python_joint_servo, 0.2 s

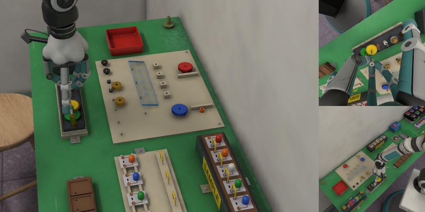R joints -3 8 138 0 34 14, 408 20 111, 0 0 -100, 98 -20 0, 8, tips 0 -13 146, 102 -33 138, 7 10 146, -7 10 146, -102 -33 138. Torso joints 668. Base. Camera 64 -922 904, 41 63 -66, 85 -53 1
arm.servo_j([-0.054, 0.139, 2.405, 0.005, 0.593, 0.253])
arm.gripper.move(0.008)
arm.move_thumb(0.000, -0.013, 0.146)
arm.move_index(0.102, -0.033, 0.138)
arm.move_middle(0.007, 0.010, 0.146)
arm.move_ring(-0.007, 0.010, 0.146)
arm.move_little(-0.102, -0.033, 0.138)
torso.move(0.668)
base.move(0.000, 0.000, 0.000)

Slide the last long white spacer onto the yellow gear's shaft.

arm.servo_j([-0.054, 0.141, 2.405, 0.005, 0.591, 0.253])
arm.gripper.move(0.000)
arm.move_thumb(0.000, -0.010, 0.144)
arm.move_index(0.102, -0.034, 0.138)
arm.move_middle(0.006, 0.008, 0.145)
arm.move_ring(-0.005, 0.007, 0.144)
